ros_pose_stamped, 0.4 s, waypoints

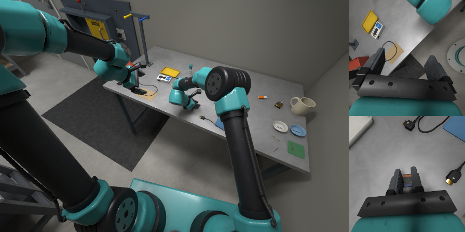R 675 12 823, 45 -64 -63, -81 -59 2, 21. L 550 307 1046, 53 -40 -75, -84 -33 -42, 94. Camera 43 17 1494, 60 14 -79, 23 -97 0
right_pose: {position: {x: 0.6746, y: 0.0117, z: 0.8232}, orientation: {x: 0.805, y: -0.407, z: 0.381, w: 0.203}}
right_gripper: {position: 0.0214}
left_pose: {position: {x: 0.5500, y: 0.3067, z: 1.0462}, orientation: {x: -0.736, y: 0.578, z: -0.354, w: 0.009}}
left_gripper: {position: 0.0940}

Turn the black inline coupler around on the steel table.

right_pose: {position: {x: 0.6766, y: 0.0117, z: 0.8300}, orientation: {x: 0.864, y: -0.302, z: 0.372, w: 0.153}}
right_gripper: {position: 0.0000}
left_pose: {position: {x: 0.5501, y: 0.3067, z: 1.0463}, orientation: {x: -0.735, y: 0.578, z: -0.354, w: 0.009}}
